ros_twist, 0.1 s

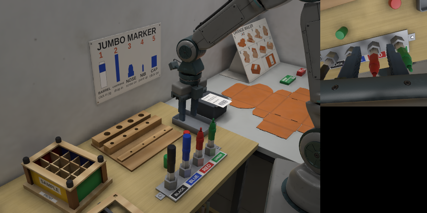R 457 -118 159, 0 0 -100, -46 -89 0, 40. Camera 204 667 652, 36 -79 -49, -91 -41 0

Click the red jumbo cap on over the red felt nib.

twist: {linear: {x: 0.053, y: -0.158, z: -0.158}, angular: {x: 0.02, y: 0.02, z: -0.27}}
gripper: {position: 0.040}
